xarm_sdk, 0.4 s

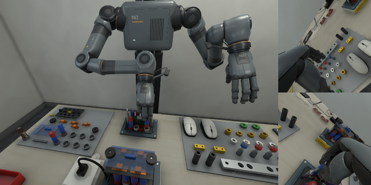R 493 23 840, 0 -2 -100, 100 0 0, 10, tips 16 32 123, 25 59 125, 6 59 124, -14 43 56. L 438 346 946, -13 27 -96, -98 11 16, 96, tips 17 13 122, 29 -106 123, 6 -107 125, -18 -107 121. Base. Camera 885 37 1190, -85 -10 -52, -11 99 -2
right.set_servo_cartesian([493.5, 22.6, 840.3, 179.9, 1.0, 90.1])
right.set_gripper_position(90)
right.move_thumb(16.5, 32.4, 123.5)
right.move_index(24.6, 59.3, 125.1)
right.move_middle(5.6, 58.8, 124.3)
right.move_ring(-13.5, 42.5, 56.4)
left.set_servo_cartesian([437.6, 345.8, 946.4, 170.6, 14.3, -98.5])
left.set_gripper_position(850)
left.move_thumb(16.9, 12.7, 122.0)
left.move_index(29.1, -106.0, 123.5)
left.move_middle(5.6, -106.9, 124.6)
left.move_ring(-18.0, -107.0, 121.0)
base.move(0.0, 0.0, 0.0)

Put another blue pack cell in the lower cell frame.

right.set_servo_cartesian([493.3, 22.4, 833.2, 178.4, 0.5, 90.1])
right.set_gripper_position(0)
right.move_thumb(18.4, 44.8, 119.6)
right.move_index(23.6, 51.2, 122.3)
right.move_middle(5.6, 54.8, 122.6)
right.move_ring(-13.4, 42.3, 56.7)
